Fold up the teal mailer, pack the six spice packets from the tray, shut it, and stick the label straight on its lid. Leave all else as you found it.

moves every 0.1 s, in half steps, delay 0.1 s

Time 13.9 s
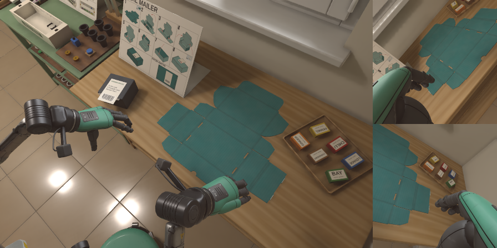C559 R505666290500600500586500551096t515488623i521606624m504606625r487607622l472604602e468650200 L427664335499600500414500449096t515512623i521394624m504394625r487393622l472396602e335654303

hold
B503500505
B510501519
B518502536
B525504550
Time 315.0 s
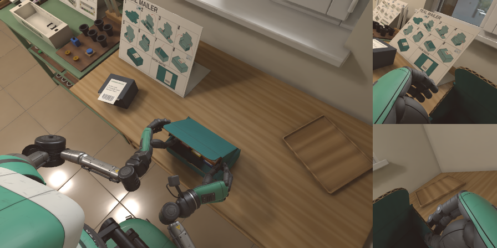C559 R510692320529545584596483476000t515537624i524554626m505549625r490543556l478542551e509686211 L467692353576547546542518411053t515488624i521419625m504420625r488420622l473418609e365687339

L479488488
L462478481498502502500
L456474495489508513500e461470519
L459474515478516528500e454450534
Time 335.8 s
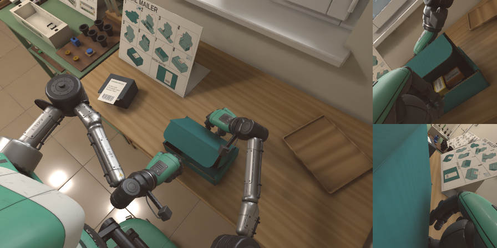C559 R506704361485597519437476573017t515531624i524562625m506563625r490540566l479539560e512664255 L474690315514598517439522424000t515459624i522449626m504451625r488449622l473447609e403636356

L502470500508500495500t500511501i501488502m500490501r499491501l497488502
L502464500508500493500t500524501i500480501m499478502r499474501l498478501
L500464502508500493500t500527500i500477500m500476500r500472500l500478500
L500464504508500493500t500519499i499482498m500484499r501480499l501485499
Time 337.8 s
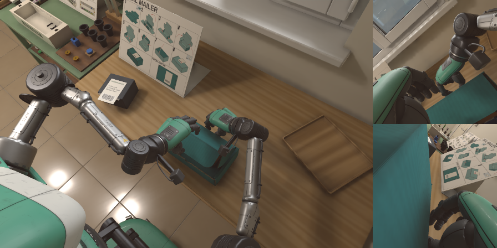C559 R506704361485597519437476573017t515531624i524562625m506563625r490540566l479539560e512664255 L485671334517596521440527425052t514487624i521420625m504420625r488419622l473417609e395627359

hold
hold
hold
L500508504
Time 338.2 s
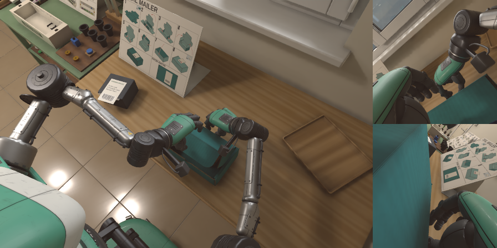C559 R506704361485597519437476573017t515531624i524562625m506563625r490540566l479539560e512664255 L487672336515597519439524424052t514487624i521420625m504420625r488419622l473417609e395627359

L503518510498500502500
L503524508496500502500
L500524500496500502500
L496524496496500502500e502504498
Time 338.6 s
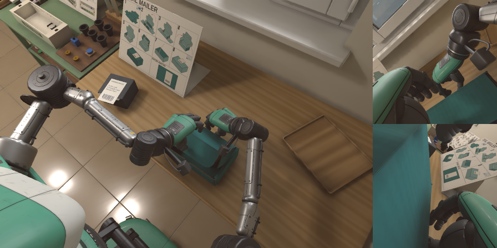C559 R506704361485597519437476573017t515531624i524562625m506563625r490540566l479539560e512664255 L487675337514597518439522424052t514487624i521420625m504420625r488419622l473417609e395629359

L496526494496500502500
L496528494
L498528496t501499500
L500526500502500500500
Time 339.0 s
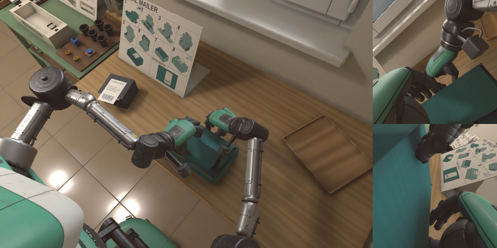C559 R506704360485597519437476574017t515531624i524562625m506563625r490540566l479539560e511664255 L486681336512598515439520423053t514488624i521419625m504420625r488419622l473417609e395631359

L502524504504500498500
L504522506
L504518506504500498500
L504516506506500496500t501497500i500501500
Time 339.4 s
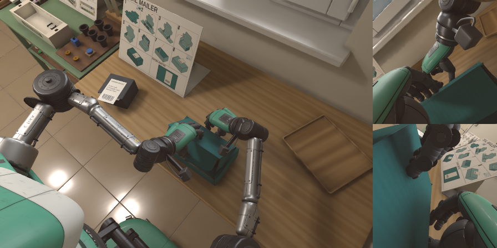C559 R506704360485597519437476573017t515531624i524562625m506563625r490540566l479539560e511664255 L486686336513598517439522424054t515488624i521419625m504419625r488419622l473417609e395634359

L502516504506500494500m501500500
L502512504506500496500t501496501i500501501
L502508504504500498500i500501501
L500506502m500501500
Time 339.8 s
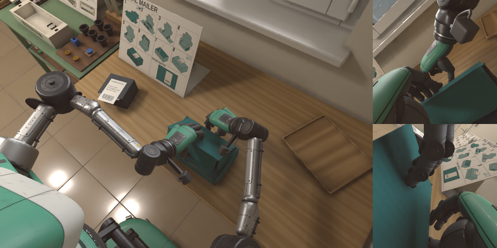C559 R506704360485597519437476573017t515531624i524562625m506563625r490540566l479539560e511664255 L487688337517596521440527425054t515488624i521419625m504419625r488419622l473417609e396635359

Lt500496500
hold
Li500502499
L500504502502498498500
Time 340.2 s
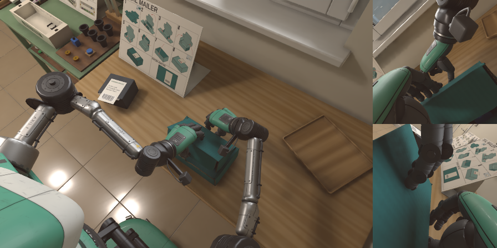C559 R506704360485597519437476573017t515531624i524562625m506563625r490540566l479539560e511664255 L487689337517596522440528425052t515487625i521419626m505419625r488419622l473417609e396636359

L498508498506498496500m499501500
L496514496510500493500t501497499e506502498
L496516494513500491500i499501500
L496516494513500489500
